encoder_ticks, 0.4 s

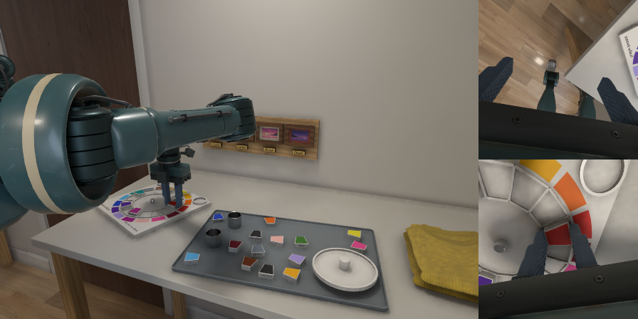R joints 86 45 -103 89 -93 74 69, 504 -246 32, 0 -1 -100, -41 -91 1, 30. L joints 103 35 -93 89 -79 95 -126, 498 161 222, 0 0 -100, 0 -100 0, 110. Torso joints 396. Base. Camera -356 -425 450, 95 -2 -32, -3 -100 -2
3032,2555,874,3056,995,2895,2835,30,3222,2450,992,3064,1145,3128,617,110,396,0,0,2048

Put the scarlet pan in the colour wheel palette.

3030,2555,873,3056,993,2893,2836,45,3222,2450,992,3064,1145,3128,617,110,396,0,0,2048
